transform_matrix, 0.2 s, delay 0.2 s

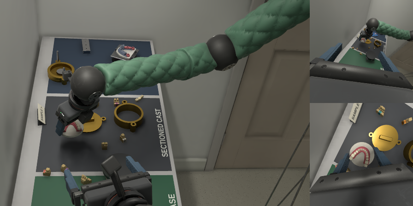R 852 -186 81, 23 -26 -94, -74 -67 0, 72. L 783 193 326, 26 -90 -35, -96 -27 -2, 110. Camera 813 713 948, -16 -74 -65, -99 12 11
right matrix: 0.628 -0.743 0.231 0.852 -0.697 -0.669 -0.257 -0.186 0.345 0.000 -0.938 0.081; gripper: 0.072
left matrix: 0.076 -0.962 0.263 0.783 -0.347 -0.273 -0.897 0.193 0.935 -0.023 -0.354 0.326; gripper: 0.110

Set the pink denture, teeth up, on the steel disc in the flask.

right matrix: 0.788 -0.544 0.288 0.859 -0.510 -0.839 -0.190 -0.240 0.345 0.003 -0.939 0.119; gripper: 0.067
left matrix: 0.075 -0.962 0.264 0.783 -0.348 -0.274 -0.897 0.193 0.934 -0.024 -0.355 0.326
